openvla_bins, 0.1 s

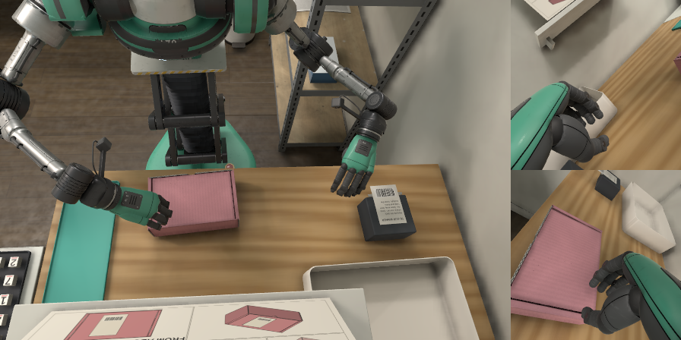R -256 100 813, -5 38 92, 99 13 0, 31, tips 15 24 124, 21 70 125, 4 70 125, -13 70 122, -28 73 109. L 213 37 840, -24 74 62, 34 -54 77, 25, tips 14 -27 124, 21 -67 126, 4 -67 125, -13 -67 122, -28 -70 109. Base. Camera 1696, 5 -43 -90

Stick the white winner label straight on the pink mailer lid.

122 133 125 128 120 111 82 128 128 128 128 128 128 128 128 128 128 128 128 128 128 128 144 123 134 122 116 112 66 128 128 128 128 128 128 128 128 128 128 128 128 128 128 128 128 128 128
